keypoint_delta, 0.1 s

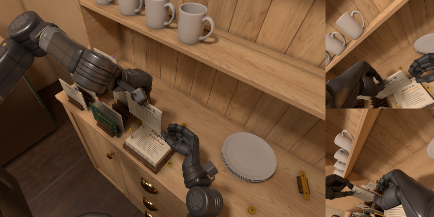R 35 525 360, -78 -1 63, 62 14 77, 19, tips 15 29 125, 21 64 125, 4 64 125, -13 64 122, -27 66 109. L -46 458 424, 6 99 8, -59 10 -80, 0, tips 15 -41 124, 16 -55 125, 6 -45 63, -10 -43 56, -22 -42 51. Base. Camera 726, 2 76 65, 100 -3 0

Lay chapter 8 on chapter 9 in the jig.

R498492502497504496503497503t500500501i500500500m500500500r500500500l500500500 L500500500501500500501500500t501487495i502513495m500500500r500500500l500500500 B500500500
